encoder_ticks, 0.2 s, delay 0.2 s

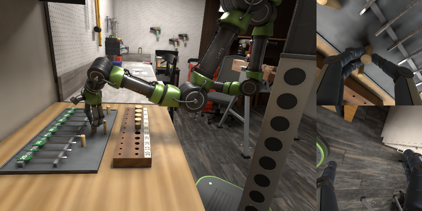R joints 5 -10 101 12 -106 19, 416 -229 691, 37 -5 -93, 84 -41 36, 126, tips 0 -75 146, 12 74 147, -12 74 147. L joints 41 15 95 28 -81 137, 505 524 844, 0 0 -100, 100 -8 0, 9, tips 0 11 143, 12 -16 146, -12 -14 147. Torso joints 594. Base. Camera -89 927 1177, 53 -78 -34, -81 -58 6
2105,1930,3192,2186,842,2264,126,0,-75,146,12,74,147,-12,74,147,2515,2219,3133,2363,1127,3608,9,0,11,143,12,-16,146,-12,-14,147,594,0,0,2048

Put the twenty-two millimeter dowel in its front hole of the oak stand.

2105,1930,3193,2186,843,2264,126,0,-75,146,12,74,147,-12,74,147,2526,2213,3259,2366,1005,3646,0,0,-26,116,12,21,124,-12,23,124,594,0,0,2048
